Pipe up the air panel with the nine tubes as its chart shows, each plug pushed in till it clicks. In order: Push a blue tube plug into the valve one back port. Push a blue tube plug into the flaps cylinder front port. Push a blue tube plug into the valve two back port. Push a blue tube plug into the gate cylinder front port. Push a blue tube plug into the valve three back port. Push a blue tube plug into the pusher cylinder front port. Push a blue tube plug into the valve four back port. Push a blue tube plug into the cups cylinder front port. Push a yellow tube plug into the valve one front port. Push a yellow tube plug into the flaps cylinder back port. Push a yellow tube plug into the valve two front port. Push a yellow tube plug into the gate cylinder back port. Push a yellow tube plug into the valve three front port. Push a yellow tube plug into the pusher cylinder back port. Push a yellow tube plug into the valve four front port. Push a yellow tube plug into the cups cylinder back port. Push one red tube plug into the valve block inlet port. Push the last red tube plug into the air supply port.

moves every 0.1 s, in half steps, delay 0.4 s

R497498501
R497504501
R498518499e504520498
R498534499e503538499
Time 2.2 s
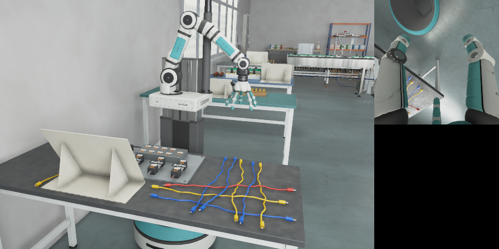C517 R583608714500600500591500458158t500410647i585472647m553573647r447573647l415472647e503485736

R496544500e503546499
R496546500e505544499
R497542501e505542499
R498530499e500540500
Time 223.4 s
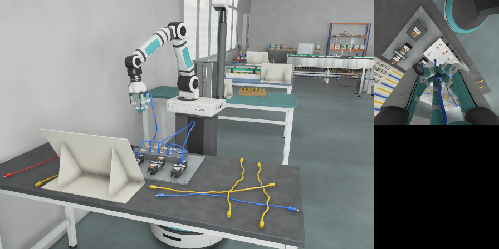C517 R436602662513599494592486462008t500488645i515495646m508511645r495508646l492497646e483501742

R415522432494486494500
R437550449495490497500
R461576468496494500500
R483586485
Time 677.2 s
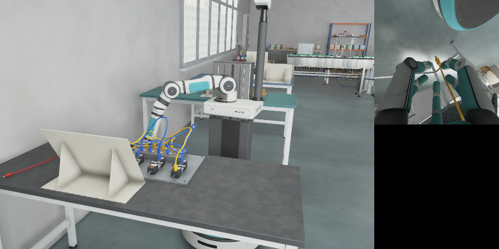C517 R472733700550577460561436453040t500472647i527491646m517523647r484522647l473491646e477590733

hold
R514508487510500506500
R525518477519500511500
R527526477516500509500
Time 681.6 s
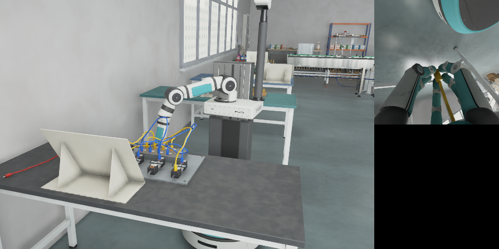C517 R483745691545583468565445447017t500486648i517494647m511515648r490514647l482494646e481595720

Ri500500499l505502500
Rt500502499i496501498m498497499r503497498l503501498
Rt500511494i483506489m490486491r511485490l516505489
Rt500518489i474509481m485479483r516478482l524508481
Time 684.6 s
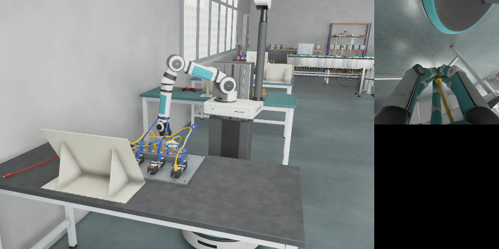C517 R485694712535589471561455435010t500490645i511496646m509512645r491511645l489497645e487540735

R476368502513534510500
R473370498514540508500
R473388496515552502500
R475406492514564499500
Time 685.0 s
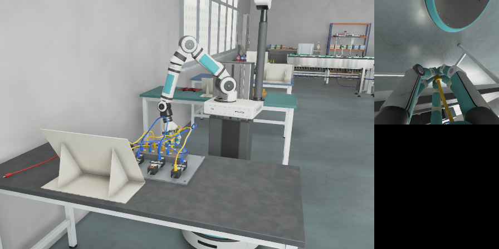C517 R480665713522594474552467421010t500489645i511496646m509512645r491511645l489497645e508514739

R474416489515568497500
R477430489513564498500i467511472m481477478r520475476l530508475
R479446488510562499500
R481454489508562498500
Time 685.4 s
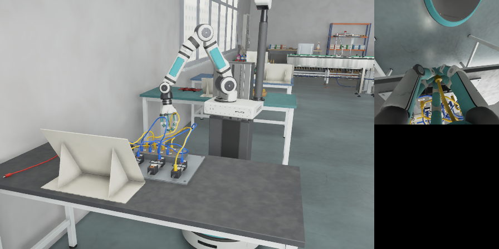C517 R474641713509597479518478404010t500489645i511496646m509512645r491511645l489497645e530500742

R483454490508562498500i468511473m481475476r519474475l530510474
R482454492507560500500
R483454490504560500500
R483454490504562500500
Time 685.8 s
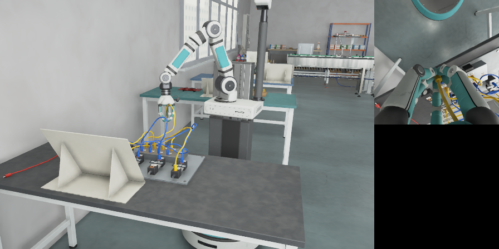C517 R469629711502599484476485404010t500489645i511496646m509512645r492511645l489497645e538497743

R481454489504562500500
R480456486502560504500
R482458483501558505500
R483460481501558505500
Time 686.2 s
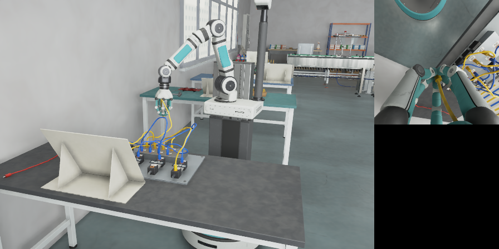C517 R465618708496599491431490428010t500489645i511496646m509511645r491511645l489497645e544496744

R483458478500558504500
R478462446500558507500
R472470405501556510500
R473482380500544512500
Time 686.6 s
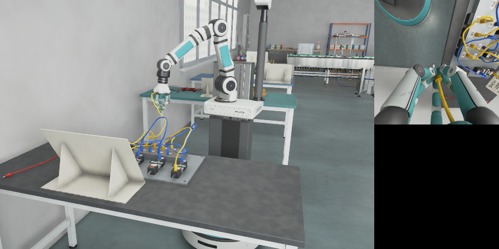C517 R460609705489599496407488465010t500489645i511496646m509511645r491511645l489497645e547495744

R477494373501530510500
R481500371499522509500
R481502371498518511500
R480500372498518511500
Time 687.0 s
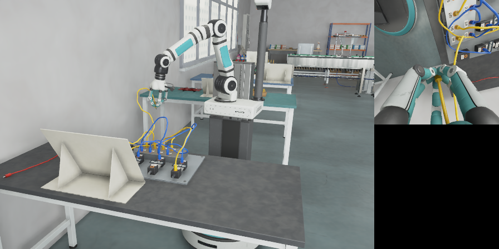C517 R455602690483599502401483501010t500489645i511496646m509511645r491511645l489497645e544496740

R480500372498518511500
R480502372498516511500
R481502373498516511500
R487502375498516511500
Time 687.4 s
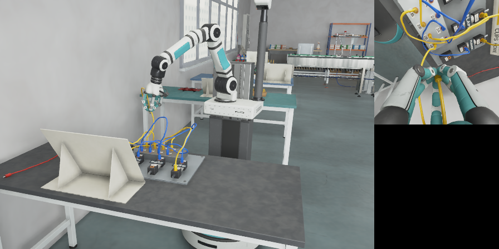C517 R450602661476597506404476517010t500489645i511496646m509511645r491511645l489497645e535502725

R498502376498516511500
R523506381498512508500
R550510390
R562526409498502503500
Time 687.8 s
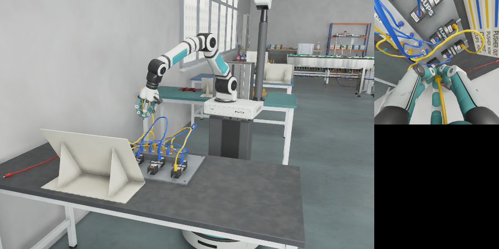C517 R445603629470595510410468531010t500489645i511496646m509511645r491511645l489497645e525520701

R561550427
R543574453
R519588479
R505590496
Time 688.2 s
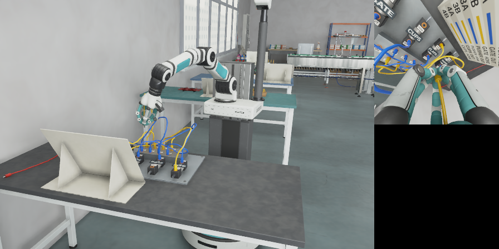C517 R454607604467594512414465537010t500489645i511496646m509511645r491511645l489497645e525536685

R501584503
R501572503
R501564503
R500556504
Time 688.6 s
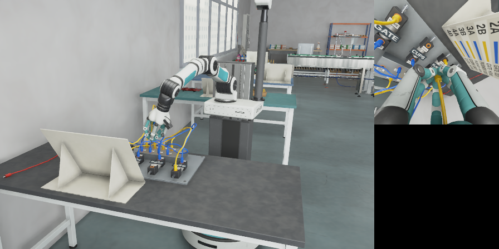C517 R460625597466593512414465537010t500489645i511496646m509511645r491511645l489497645e527545679

R498548503
R498530503
hold
hold
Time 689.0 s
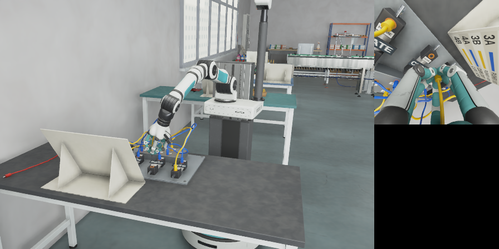C517 R460640597467594512414465537010t500489645i511496646m509511645r491511645l489497645e526551677

hold
hold
hold
hold
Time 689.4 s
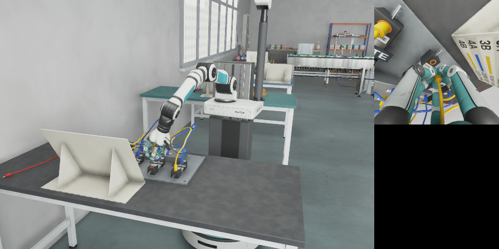C517 R460644597466594511414465537010t500489645i511496646m509511645r491511645l489497645e525553676

R498498503
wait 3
R499514506496500495500
R497530510492498490500
R497530510493498492500
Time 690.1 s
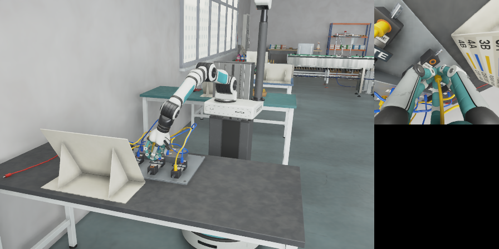C517 R460644597467594511414465537010t500489645i511496646m509511645r491511645l489497645e525553676

R500520504
R501518503498500499500
R499516502
R500512504
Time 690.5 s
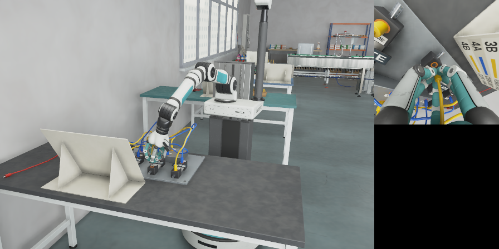C517 R460649598471595508412470537010t500489645i511496646m509511645r491511645l489497645e523553677

hold
hold
R500512504
R500518504
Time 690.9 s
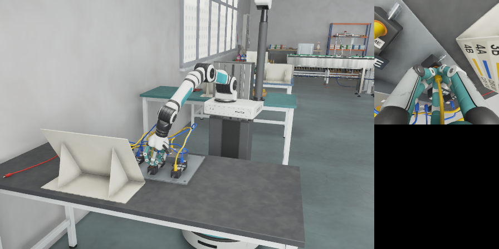C517 R460652598471595507412471538010t500490645i511496646m509511645r491511645l489497645e523554677

R500522504
R500526504
hold
hold
hold
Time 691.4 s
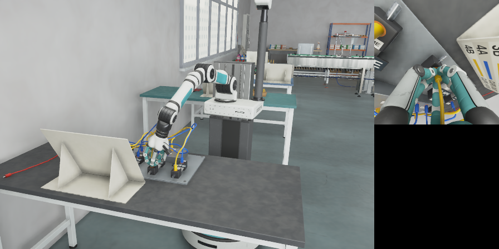C517 R460653598471595507412471538010t500490644i511496646m509512645r492511645l489497645e523555677

hold
R500510504
R500502504
R500496504
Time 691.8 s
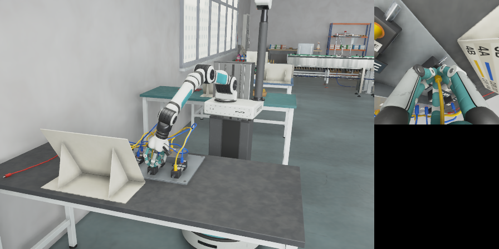C517 R460654598471595507412470538010t500490644i511496646m509512645r492511645l489497645e523556677

R500492504
hold
hold
R501494503t500511493i482506488m490487490r511486489l517505489
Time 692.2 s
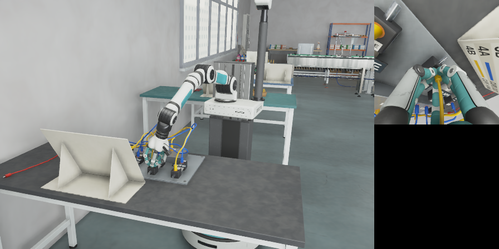C517 R460654598471595507412471538010t500490644i511496646m509511645r491511645l489497645e523556677

Rt500501500i499500500m500499500r500499500l501500500
R500496500t500499500i501500500m500501500r500501500l499500500
hold
Rt500500499i500500499m500500499r500500499l500500499
R501498503t500500499i500500499m500500499r500500499l500500499
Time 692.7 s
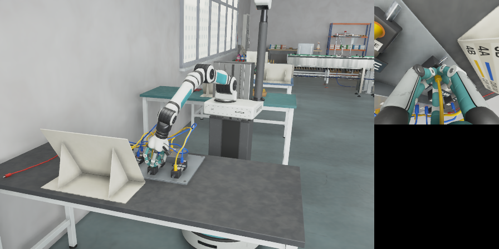C517 R460654598471596507412471538011t500489645i511496646m509512645r491511645l489496646e523555677

R501494503t500495499i505499499m503503499r498503499l496499499
R501488503500502500500t500489500i511497499m506508500r495508499l490497499
R501480503498506496500t500490501i510497500m506509501r495508500l491497500
R498474503495512493500t500494502i507498501m503505502r497505501l493498501
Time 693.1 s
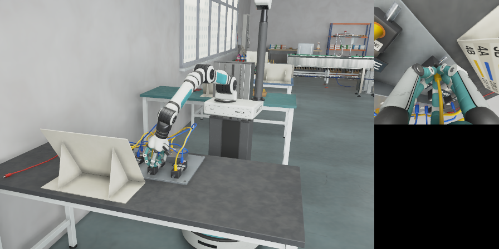C517 R460653598471596507412471538015t500487645i513495647m510513645r490513646l486496646e523555677

R497472505489526487500t500498501
R497474505484544479500t500499501m499499501r501500501
R496478502483560474500
R496484502484570472500m499499500
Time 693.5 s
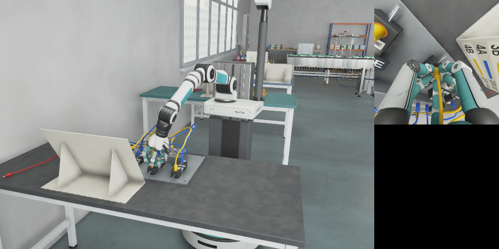C517 R460650598473596507413473541033t500477645i522493646m516521645r485519645l479493645e523554677

R498488503482572476500m499499500
R499486502479570481500
R501482498474558485500
R501480494469542486500
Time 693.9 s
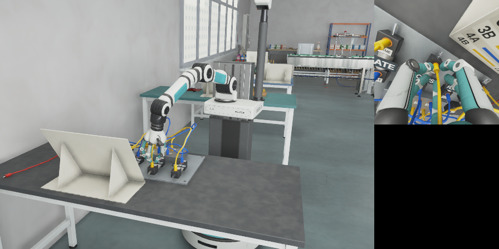C517 R460646598491600503432492572034t500476647i523492646m515520647r486520646l477493646e517556680

R505476487468522488500
R507472481468506491500
R506468478469500494500
R504464477471500495500
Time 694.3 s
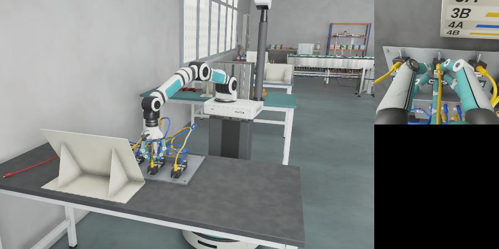C517 R460643597503599486473514595033t500476647i523492646m514520647r486520646l477493646e515548685

R504462481481500496500
R504464486
R504478493
R503492499
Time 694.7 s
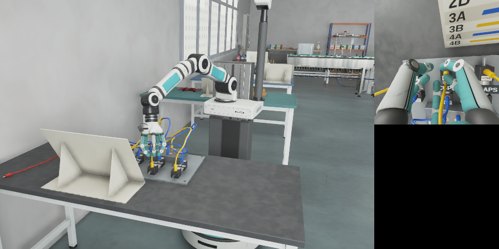C517 R461638592507594466480535592033t500476647i523492646m514520647r486520646l477493646e515542689

hold
hold
hold
R501486503t500498500i502499500m501502500r499501500l498499501
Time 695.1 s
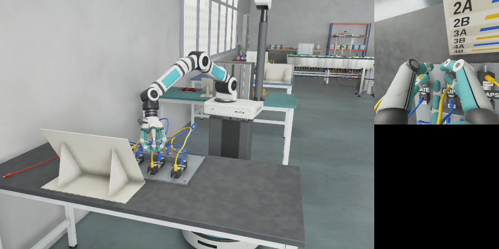C517 R462631588509591459481542589033t500476647i523492646m514520647r486520646l477493646e516539690

R501472503t500494500i505498500m503505500r497504500l495498501
R499458502t500492500i507498500m505507500r494507500l492497500
R499446502m504505500l494498500
R501438503r496505500
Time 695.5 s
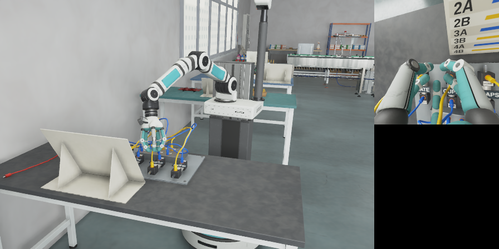C517 R462631588509591459481542589033t500476647i523492646m514520647r486520646l477493646e516539690

R501438503r499502500
R501446503r500500501
R501458503r501499500
R501476503
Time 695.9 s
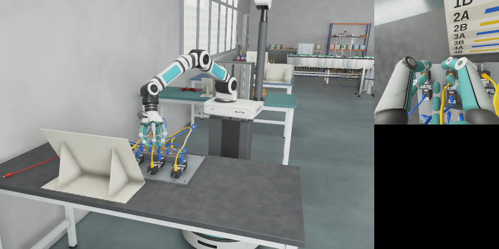C517 R462621588509590458481543588048t500468647i530490646m519526647r481526646l470490646e517535692

hold
hold
hold
hold
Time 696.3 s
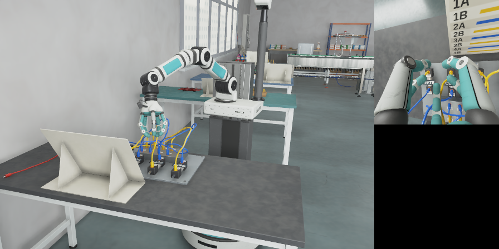C517 R462611588509591458481542589049t500467647i530490646m519526647r480527647l469490647e518532693

hold
R500470500514500504500t500498500i502499500m501502500r499501500l498499500
R501440498526500506500r499502500
R503418499528502516500i502499500l498499500
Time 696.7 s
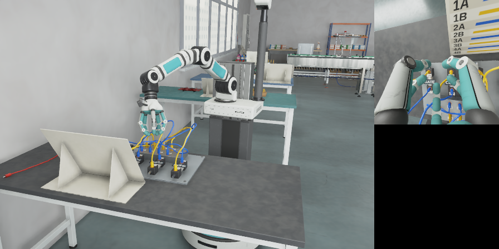C517 R462610588509591459481542589049t500467647i530490646m519526647r481526646l469490647e518532693

R503412502523504525500
R505418503514504527500
R505438503505502524500
R503464502501500514500
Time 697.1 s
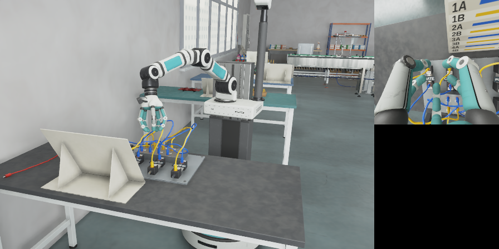C517 R462602588505595470480530593052t500466647i532490646m520528647r480528646l468490647e519537689

hold
hold
hold
hold
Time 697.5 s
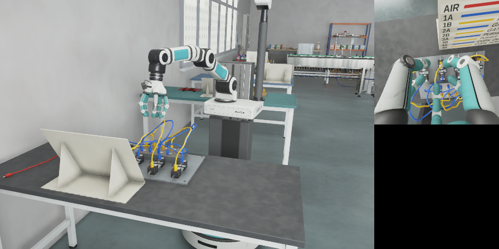C517 R462587588487597478478519596053t500466647i533489646m520528647r480528646l467489647e524533688

B501496500
B503490500
B505482500
B506475500
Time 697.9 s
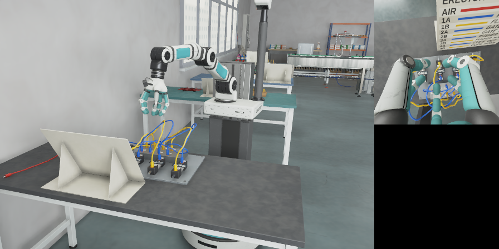C517 R462587588486597479477518596053t500466647i533489646m520528647r480528646l467489647e524533688

B508468500
B510461500
B511456501
B513451501
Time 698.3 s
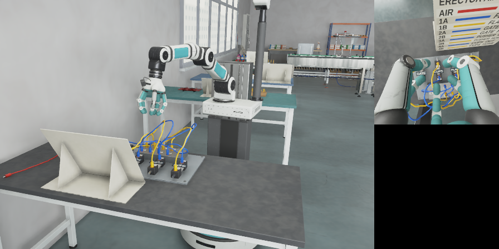C517 R458587589486597479477518596053t500466647i533489646m520528647r480528646l467489647e520533689

B514446500
B515441500
B516438501
B517435501
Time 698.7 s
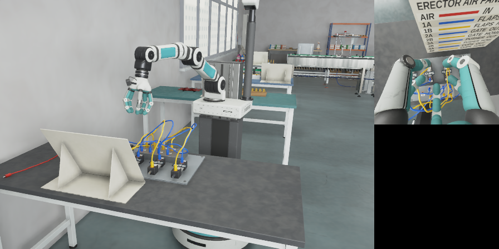C517 R439587593486597479477518596053t500466647i533489646m520528647r480528646l467489647e498533693

B517433500
B517432500
B518432500
B518432501
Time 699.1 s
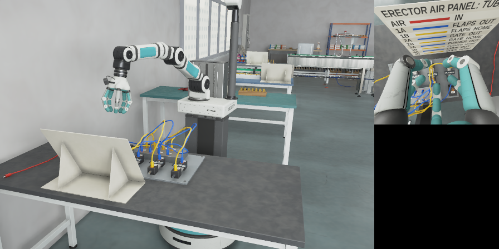C517 R412587598486597478477518596053t500466647i533489646m520528647r480528646l467489647e470533699

B517433501
B516435500
B516439500
B515442501
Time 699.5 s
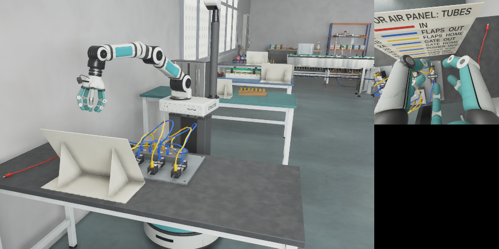C517 R382587604486597478477518596053t500466647i533489646m520528647r480528646l467489647e440533705

B514446501
B512451500
B511457500
B510463500
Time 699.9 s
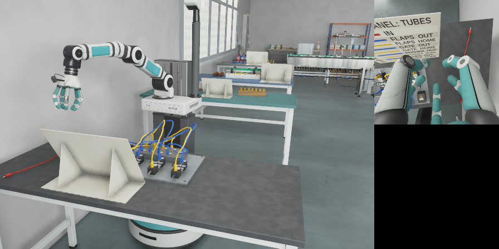C517 R353587610487597478477518596053t500466647i533489646m520528647r480528646l467489647e412533711

B508469500
B506476500
B504483500
B503491500
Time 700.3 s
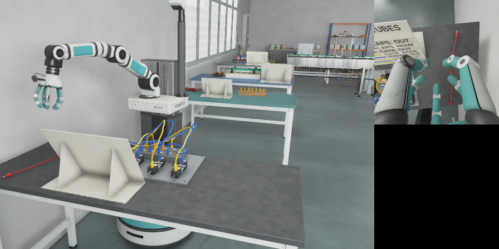C517 R332587614487597478477518596053t500466647i533489646m520528647r480528646l467489647e393533715

hold
hold
hold
hold
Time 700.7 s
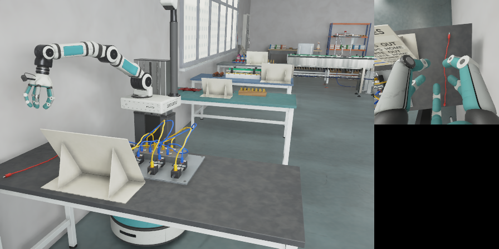C517 R323587616487597478477518596053t500466647i533489646m520528647r480528646l467489647e384533716

hold
R501506519508478502500t500503500i498501500m498497500r501498500l503501500
R502514536516452505500t500507500i495502500m496495500r503495500l506502500
R502522552521430503500t500509500i491503500m494492500r505492500l509503500
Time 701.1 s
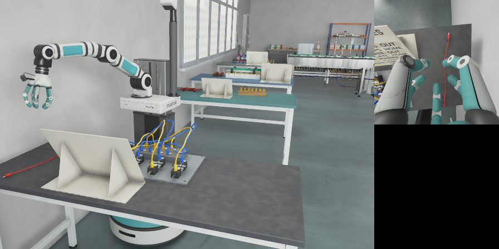C517 R323587615487597478477518596053t500466647i533489646m520528647r480528646l467489647e385533716

R503528562527412502500t500511500i489503500m494491500r507491500l510504500
R503530567524406502500t500511500i489504500m493490500r507491500l511504500
R506528566521406500500t500511500i489504500m493490500r507490500l511504500
R506528569519406499500t500505500i489504500m496495500r507491500l511503500
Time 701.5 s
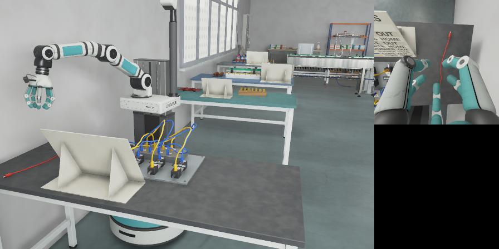C517 R323589620489598483454510588046t500470647i530490646m518525647r481526647l471490647e384531718

R505530568518404497500t500506499i494502499m496495499r503495499l506502499
R504528565516404493500t500502500i498500499m498497499
R504528565515406490500t500501500i499500500m499499500r501499500l502500500
R505534568516406488500t500501500i499500500m499499500r501500500l501500500
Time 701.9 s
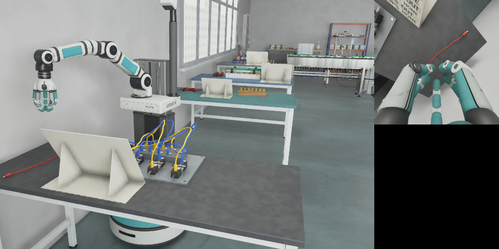C517 R325596635496600495407498537019t500483647i518495647m510514647r489515647l483495647e385525723

R504540572516404484500t500505497i492503496m495493496r505494496l508502496
R506552577517412480500t500501499i498501499m499498499r501499499l502501499
R506570585519422476500t500504497i494502496m496494496r504494496l507502496
R505584586519442476500t500502499i497501498m498497498r502497498l503501498
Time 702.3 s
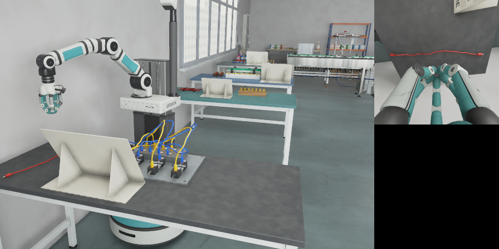C517 R326603649501600506406502466012t500486647i513496647m508511647r492511647l487496647e385521727

R505592579516464477500r502497498
R504580565512482484500i498501499r502498499
R504562549506492494500
R503536530
